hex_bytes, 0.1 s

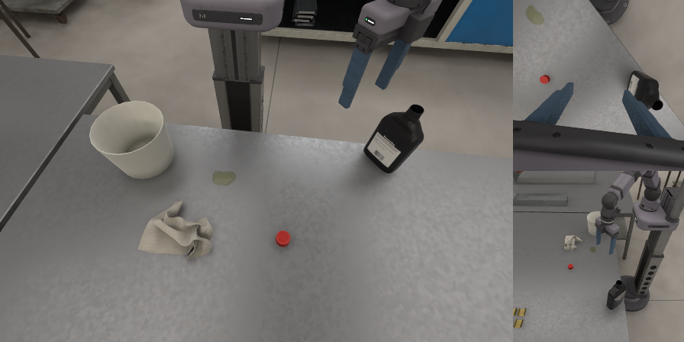R 219 338 401, 1 100 -2, 85 0 53, 94. Camera 661, 0 85 53, 100 0 0

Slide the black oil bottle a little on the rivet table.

7AF9098467F48097444FF
